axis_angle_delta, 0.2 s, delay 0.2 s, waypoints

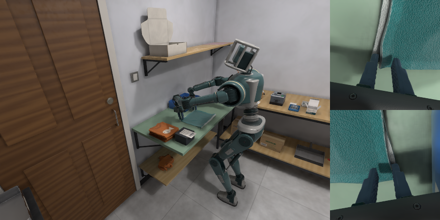R 511 -80 34, -24 -1 -97, 97 0 -24, 24. L 509 169 32, -25 1 -97, -97 0 25, 24. Base. Camera -310 1306 806, 60 -67 -43, -76 -65 -7

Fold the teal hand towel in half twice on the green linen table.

right position: 1.2 -0.2 1.9; rotation: 0.20 -0.98 0.00 0.8
left position: 1.2 0.1 1.8; rotation: 0.27 -0.96 0.04 0.4
base: 0.0 0.0 0.0
